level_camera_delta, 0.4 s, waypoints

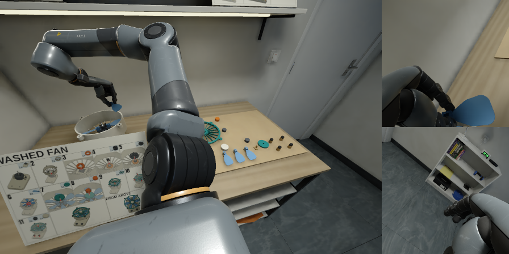R 439 285 -252, -1 100 0, 97 1 25, 96, tips 17 -13 122, 29 106 123, 6 107 125, -18 107 121. L -363 282 517, 2 100 4, -30 4 -95, 0, tips 17 -34 124, 24 -57 126, 6 -45 65, -13 -42 58. Base. Head 76 40. Camera 552, 0 64 77, 100 0 0

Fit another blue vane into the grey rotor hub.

R500500500500500500500t500500500i500500500r500500500 L431585495501480503500t502492498i499509497m500500500r500501501
